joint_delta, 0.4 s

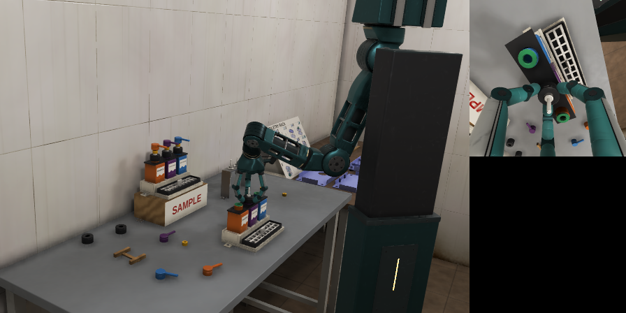R joints -81 11 102 -43 -109 -104, 207 336 134, 0 0 -100, -98 21 0, 31, tips 0 -23 151, 22 13 151, -19 11 152. Torso joints 836. Base. Camera -1226 787 702, 93 -26 -28, -25 -97 6

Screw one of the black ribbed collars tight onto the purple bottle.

R502468544538596361504t500497500i502502500m497501500 B500500500
